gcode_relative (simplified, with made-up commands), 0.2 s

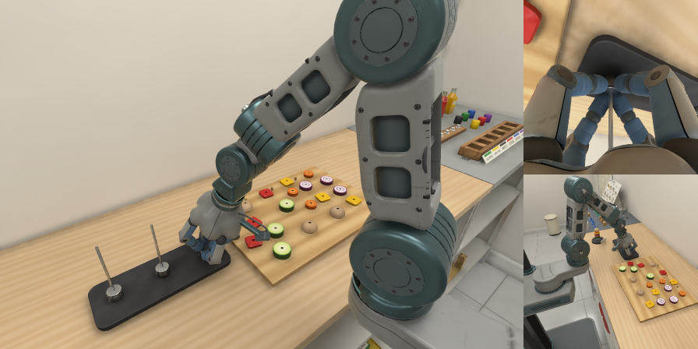R 572 145 40, 37 18 -91, 26 92 29, 13, tips 0 -18 154, 19 0 156, 0 14 153, -14 0 153. Base. Camera 115 343 516, 67 -53 -52, -62 -78 -1

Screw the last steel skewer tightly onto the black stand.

G91 G1 X-0.2 Y0.4 Z0.3 A0.0 B0.1 C-6.9 S0.0
M100 (index) -1.0 -1.0 -0.6
M100 (middle) 1.0 -0.1 0.2
M100 (ring) 0.7 -1.0 -0.7
